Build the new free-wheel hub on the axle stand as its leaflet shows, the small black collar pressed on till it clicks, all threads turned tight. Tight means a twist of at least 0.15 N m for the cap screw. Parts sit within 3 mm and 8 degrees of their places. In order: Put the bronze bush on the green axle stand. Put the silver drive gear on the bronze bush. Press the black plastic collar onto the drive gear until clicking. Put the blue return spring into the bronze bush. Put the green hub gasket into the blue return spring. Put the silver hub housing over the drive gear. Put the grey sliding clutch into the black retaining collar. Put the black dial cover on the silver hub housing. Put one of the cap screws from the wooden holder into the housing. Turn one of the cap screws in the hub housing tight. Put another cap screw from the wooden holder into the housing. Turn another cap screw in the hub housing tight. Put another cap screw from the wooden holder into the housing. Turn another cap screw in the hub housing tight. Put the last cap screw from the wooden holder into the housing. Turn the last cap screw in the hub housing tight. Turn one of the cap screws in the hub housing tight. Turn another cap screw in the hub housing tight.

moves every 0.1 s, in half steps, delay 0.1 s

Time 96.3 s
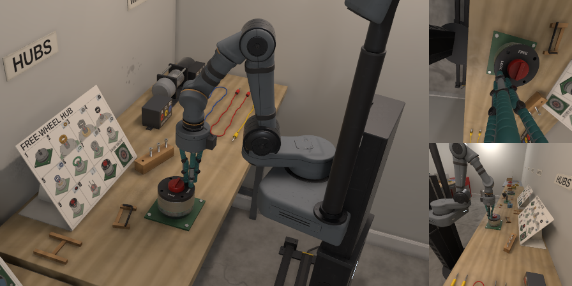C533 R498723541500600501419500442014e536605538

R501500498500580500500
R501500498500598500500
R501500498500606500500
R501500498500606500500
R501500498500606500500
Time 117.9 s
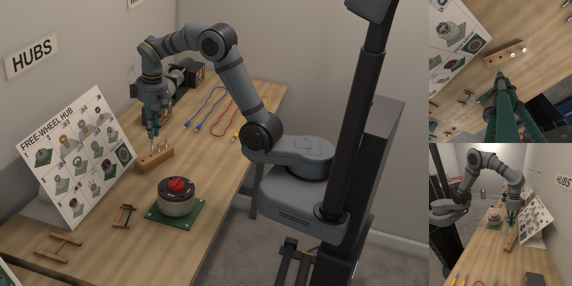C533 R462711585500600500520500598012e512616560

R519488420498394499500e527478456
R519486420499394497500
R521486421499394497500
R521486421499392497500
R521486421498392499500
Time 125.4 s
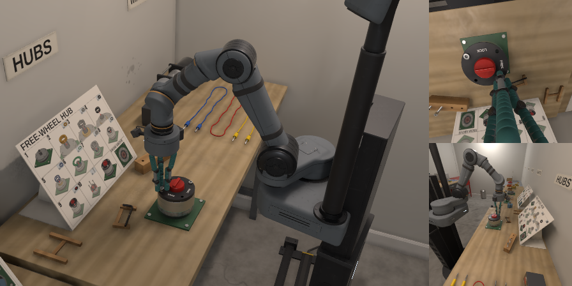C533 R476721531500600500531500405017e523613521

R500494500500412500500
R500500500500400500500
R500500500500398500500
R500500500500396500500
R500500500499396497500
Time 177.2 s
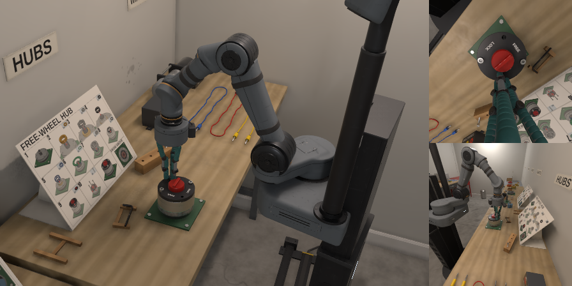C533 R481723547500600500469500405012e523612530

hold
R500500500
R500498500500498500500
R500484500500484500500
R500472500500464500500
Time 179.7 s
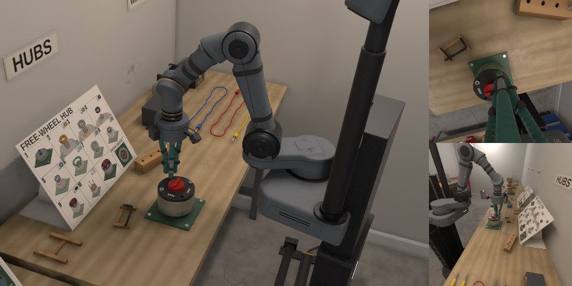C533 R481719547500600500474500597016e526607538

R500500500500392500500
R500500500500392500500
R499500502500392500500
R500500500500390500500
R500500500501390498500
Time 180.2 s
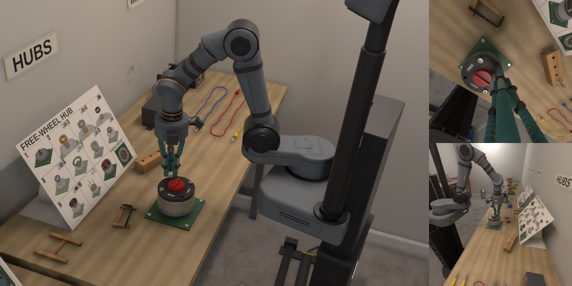C533 R481719547500600500404499529016e526607543

R500502500501396498500e497502508
R500516500498420499500
R500526500498448499500
R500520500500476500500
R500506500500496500491
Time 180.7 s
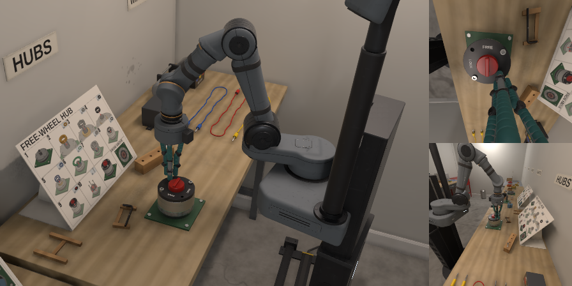C533 R481722547500600500413500451016e524608546

R501500498500516500500
R500500500500536500500
R500500500500568500500
R498500499500596500500
R498500499500606500500
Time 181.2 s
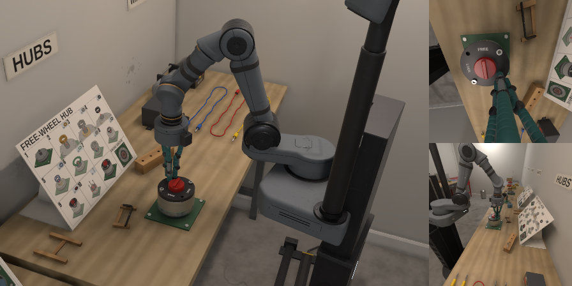C533 R481723547500600500403500474012e523608545

R498500499499608502500
R498500499501608503500
R499500497500610500500
R498500499500610500500
R498500499500608500500
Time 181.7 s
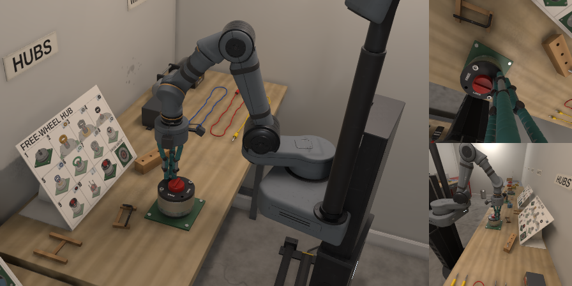C533 R481723547500600500426500567012e523608541

R499500497500608500500
R499500497499608502500e501502479
R499500497499610502500
R499500497500610500500
R499500497500608500500
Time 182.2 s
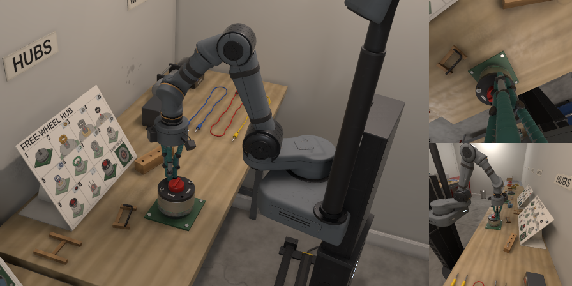C533 R481723547500600500518500598012e523609537

R499500497500608500500
R499500497500608500500
R499500497500608500500
R499500497502610501500
R499500497502610501500
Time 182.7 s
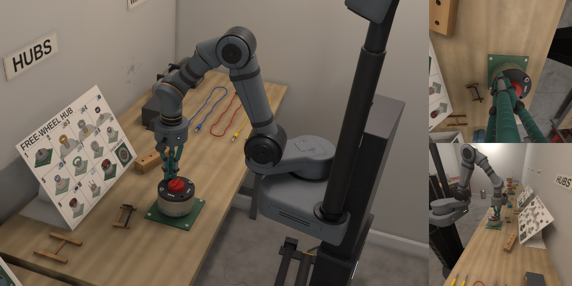C533 R481723547500600500593500537012e523609534

R499500497500608500500
R499500497499610502500
R499500497499610502500
R499500497500608500500
R499500497500608500500
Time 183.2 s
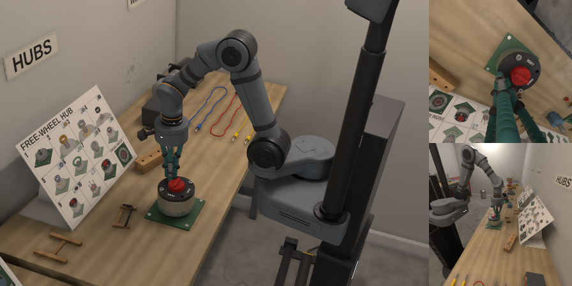C533 R481723547500600500580500440012e523610532

R499500497500610500500
R501500498500610500500
R501500498500604500500
R501500498500580500500
R501500498500552500500
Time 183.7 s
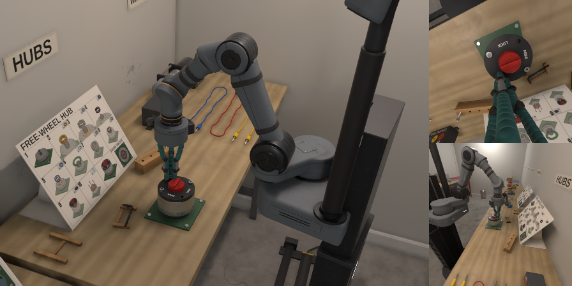C533 R481723547500600500493500400012e523612530

R499500497500526500500
hold
hold
R501500498500500500510
R501500498500500500505
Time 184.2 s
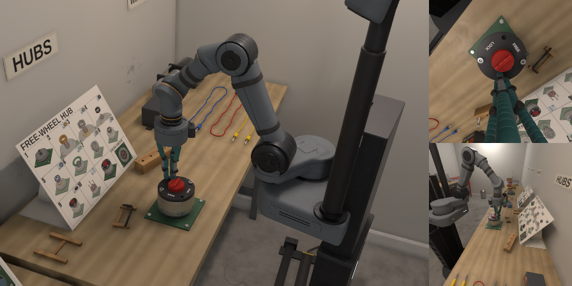C533 R481723547500600500469500405012e523612530

hold
hold
R500496500500496500500
R500482500500482500500
R500470500500464500500
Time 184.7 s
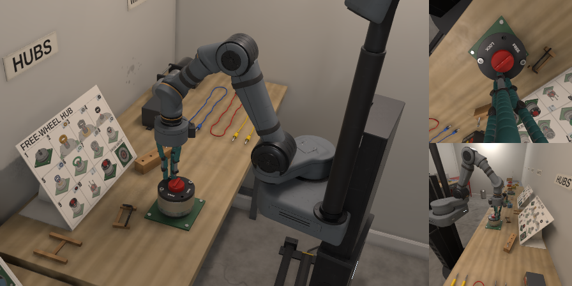C533 R481723547500600500470500405017e524612529

R500476500500432500500
R500492500500406500500
R497500501498394499500
R497502501498392499500
R500502500500390500500
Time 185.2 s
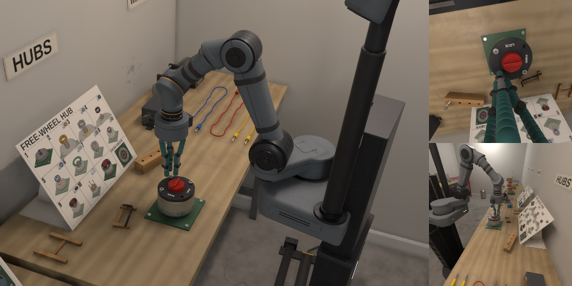C533 R481719547500600500535500406017e526610530

R503500499500390500500
R500498500500392500500
R499500502500392500500
R499500502498392499500e500500504
R500500500498392499500
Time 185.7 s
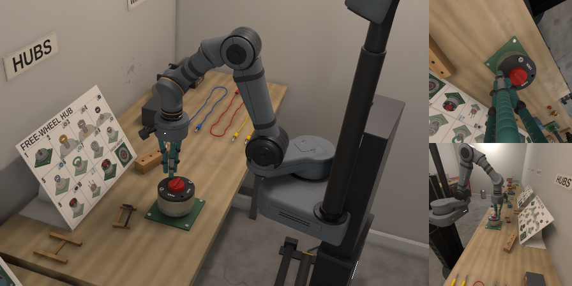C533 R481719547500600501598500481017e526608532

R501500498500390500500
R500500500500390500500
R500500500500392500500
R500500500500392500500
R500500500500390500500
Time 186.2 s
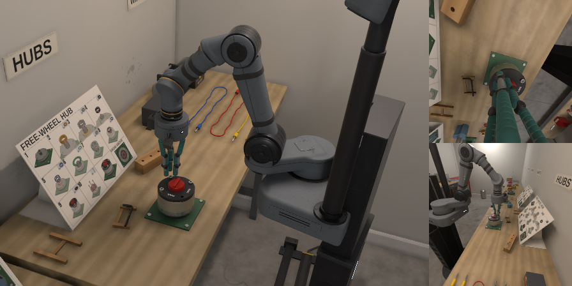C533 R481719547500600500561500579017e526608535

R500500500499390497500
R500500500499392497500
R499500502500392500500
R500500500500392500500
R500500500498392499500
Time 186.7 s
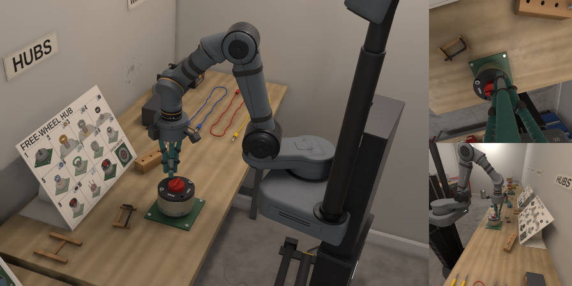C533 R481719547500600501465499594017e526607539

R500500500498390499500
R500500500500390500500
R500500500500392500500
R500500500500392500500
R500500500498392499500
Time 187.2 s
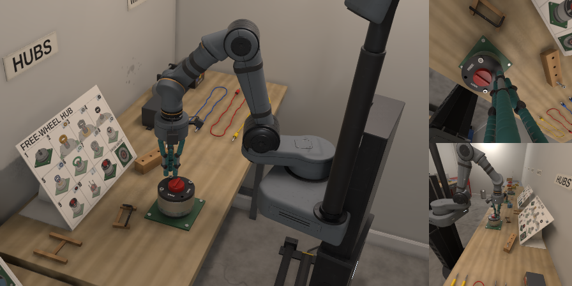C533 R481719546500600501404500529017e526607543

R500504500498396499500
R500516500500420500500
R500524500500448500500
R500518500500474500500
R500508500500496500483
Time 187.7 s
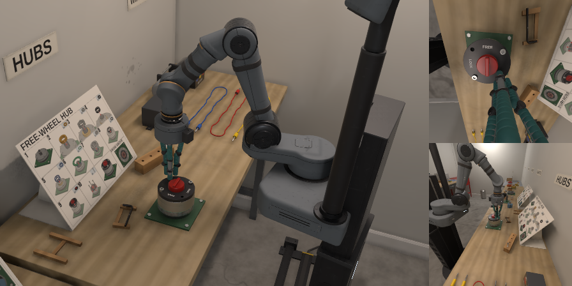C533 R481722546500600500413500451017e525608546

R500500500500516500500e499500490
R500500500500536500500
R498500499500568500500
R498500499500596500500
R498500499499610502500
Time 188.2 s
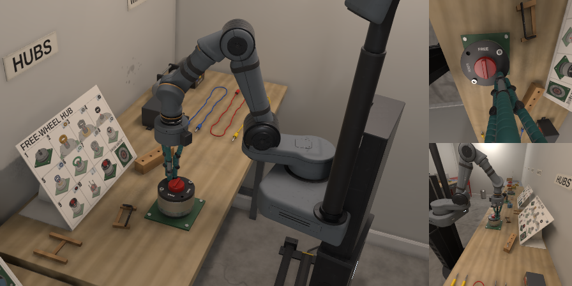C533 R481723547500600500404500473010e524608545

R498498499502612501500
R498498499500612500500
R498498499500610500500
R498498499499610502500
R499498497501610503500
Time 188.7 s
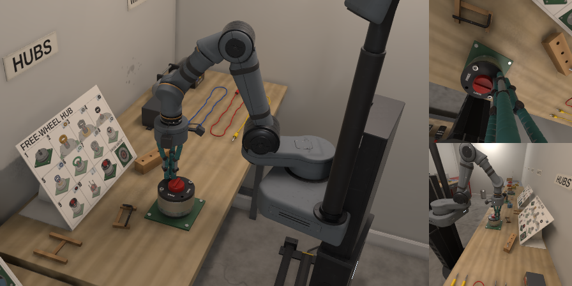C533 R481723547501600500434500576010e523608541

R499498497502612501500
R498498499500612500500
R498498499499610502500
R498498499499610502500
R499498497499610502500
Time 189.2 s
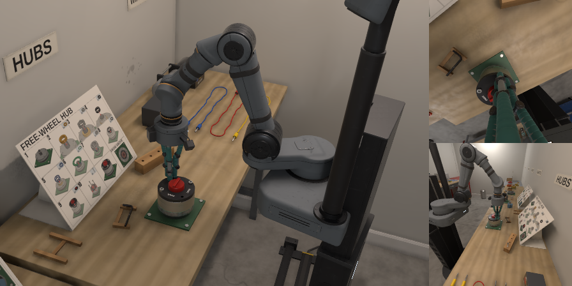C533 R481723547500600500521500598010e523609538

R499498497500610500500
R499498497500610500500
R499498497502610501500
R499498497501612503500
R499500497499612502500
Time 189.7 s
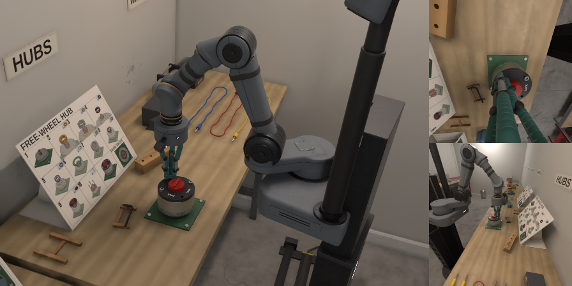C533 R481723547500600501597500523011e523609534

R499500497500612500500
R499500497500614500500
R499500497500614500500
R499500497499610502500
R499500497500584500500
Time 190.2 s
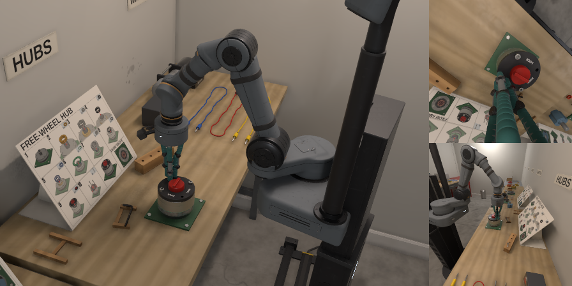C533 R481723547500600500577500437011e523610532

R499500497500554500500
R498500499500528500500
hold
hold
R501500498499502502510
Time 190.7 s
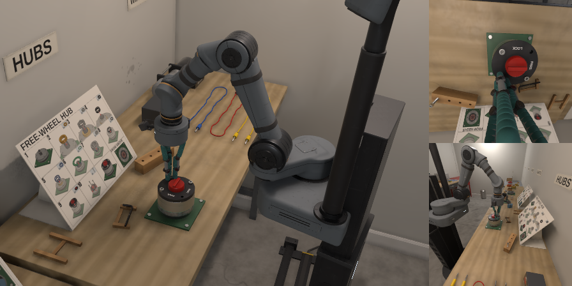C533 R481723547500600500542500409011e523611531

R501500498499500502505
R500500500500500500500
hold
R500496500
R500482500
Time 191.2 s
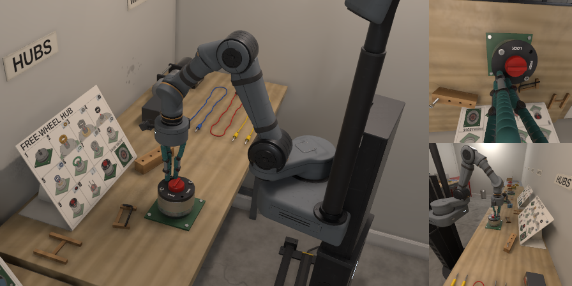C533 R481723547500600500542500409016e524611531

R499462502500498500508
R499442509500492500500
R498434522500484500500
R493460550498462499500
R488494577499442497500
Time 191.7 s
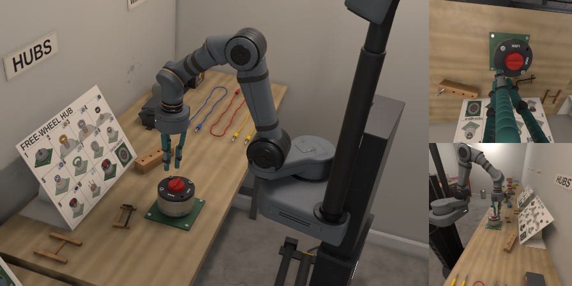C533 R481710550499600500550501413024e529608533

R486518595499430497500e466514559
R484522601500424500500e465516563
R487520600500420500500
R486520602502420501500
R485522604499422502500
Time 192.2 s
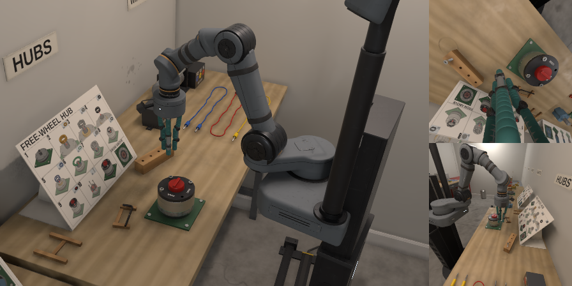C533 R477714575501600500593499464024e520612551

R486520602499422502500
R487520600502422501500
R486520595502424501500
R487518581502434501500
R491518567501448503500
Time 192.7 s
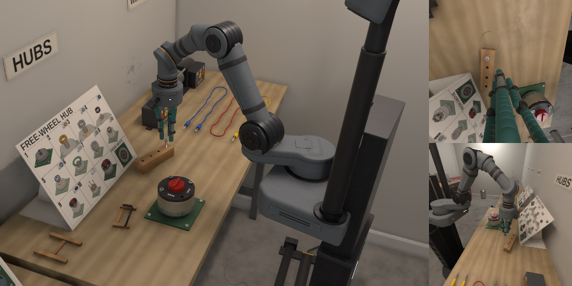C533 R474719600501600500596499528024e514617568

R494520543501466503500
R497522524500480500500
R497516508
hold
R500500500
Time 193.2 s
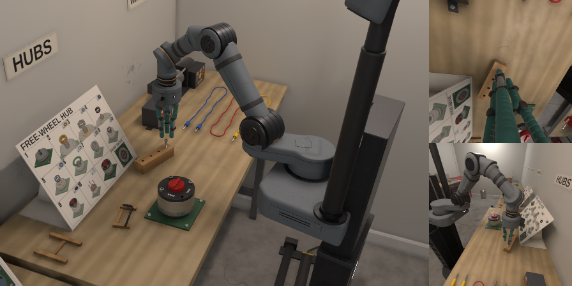C533 R472725610501600500584500554024e512622578

hold
R500502500
R500512500
R500522500
R499524502
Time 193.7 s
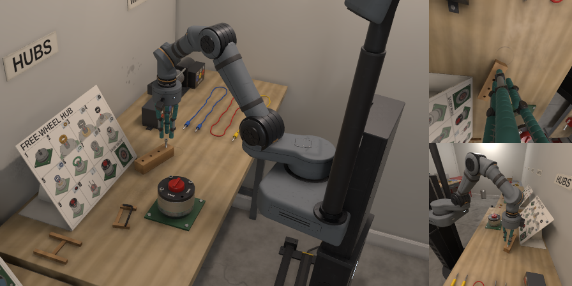C533 R472726610500600500584500554024e511622578

R499522502500500500483
R502514501
hold
R500502500
hold
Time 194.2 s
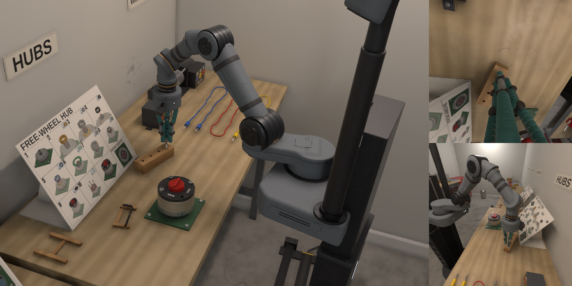C533 R472730611500600500584500554013e510624579

hold
hold
R500500500500500500492
hold
hold
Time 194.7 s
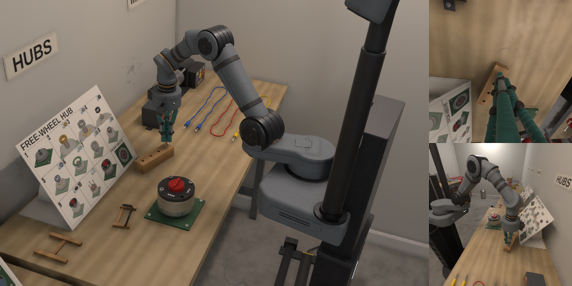C533 R472730611500600500584500554010e510624579

R500482500
R500458500
R502432497500496500500
R504418490500490500500
R506430475500468500500
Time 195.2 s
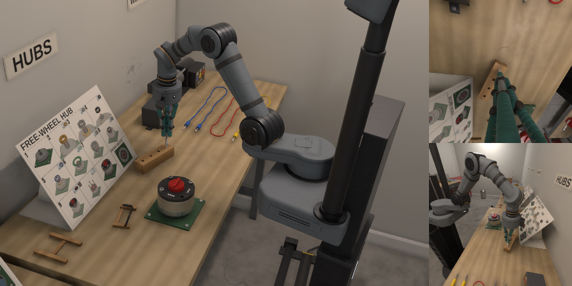C533 R472722610500600500584500555010e513621577

R510454454498442499500
R515472434499420497500
R518480422499406497500
R518482417498398499500
R518482417498396499500
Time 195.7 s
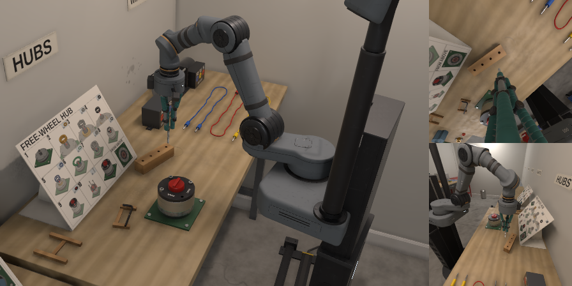C533 R475710597500600501540499592010e521612567

R520482418498398499500
R519484416499398497500
R518484417499398497500
R518482417499396497500e531488461
R520482418498396499500e534490464
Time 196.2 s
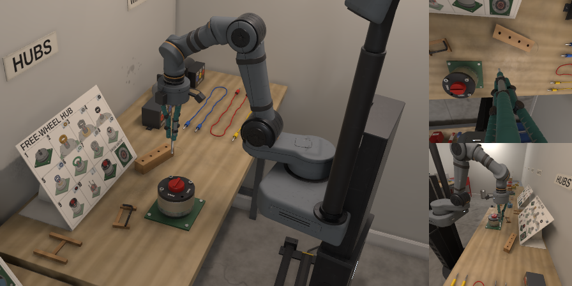C533 R480705575499600501448499585010e531606555

R518482417498398499500
R518482417499398497500
R517484419499396497500
R517484419498396499500
R520482418498398499500
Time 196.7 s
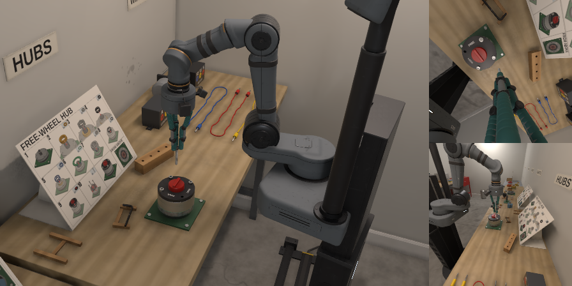C533 R485700553500600501400500506010e540604547

R520482418498398499500
R519484420499400497500
R515486427499408497500
R513496437498422499500
R510522457498446499500e494500487
